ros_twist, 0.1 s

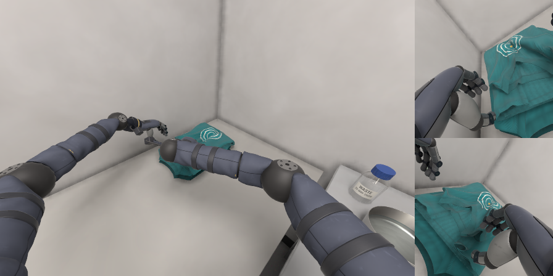R 630 176 946, 29 8 -95, 94 -22 27, 44, tips 15 17 124, 21 76 125, 4 76 126, -13 77 122, -28 79 110. L 731 338 949, 23 -18 -96, -82 50 -29, 43, tips 15 -18 124, 21 -75 125, 4 -76 125, -12 -76 122, -28 -78 110. Base. Head 8 36. Camera 137 13 1407, 80 11 -59, 14 -99 0

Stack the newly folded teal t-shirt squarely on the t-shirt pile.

right_twist: {linear: {x: 0.063, y: -0.015, z: -0.056}, angular: {x: -0.07, y: -0.28, z: -0.19}}
right_gripper: {position: 0.044}
right_thumb: {thumb_x: 0.000, thumb_y: 0.000, thumb_z: 0.000}
right_index: {index_x: 0.000, index_y: 0.000, index_z: 0.000}
right_middle: {middle_x: 0.000, middle_y: 0.000, middle_z: 0.000}
right_ring: {ring_x: 0.000, ring_y: 0.000, ring_z: 0.000}
right_little: {little_x: 0.000, little_y: 0.000, little_z: 0.000}
left_twist: {linear: {x: 0.142, y: -0.067, z: -0.062}, angular: {x: -0.14, y: -0.23, z: 0.00}}
left_gripper: {position: 0.043}
left_thumb: {thumb_x: 0.000, thumb_y: 0.000, thumb_z: 0.000}
left_index: {index_x: 0.000, index_y: 0.000, index_z: 0.000}
left_middle: {middle_x: 0.000, middle_y: 0.000, middle_z: 0.000}
left_ring: {ring_x: 0.000, ring_y: 0.000, ring_z: 0.000}
left_little: {little_x: 0.000, little_y: 0.000, little_z: 0.000}
cmd_vel: {linear: {x: 0.000, y: 0.000}, angular: {z: 0.00}}
head: {pan: 0.00, tilt: 0.00}
